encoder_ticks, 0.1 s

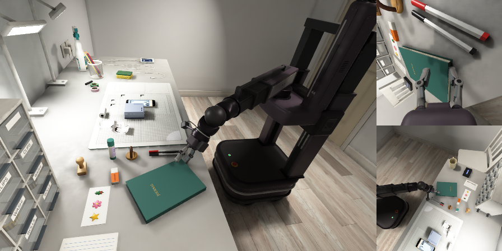R joints -36 100 100 -11 -53 107, 710 450 29, 57 23 -78, -72 -31 -62, 36. Torso joints 423. Camera 841 930 527, -23 -79 -57, -97 20 11
1634,100,100,1924,1444,3264,36,423

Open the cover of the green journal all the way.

1628,93,93,1892,1503,3251,36,422
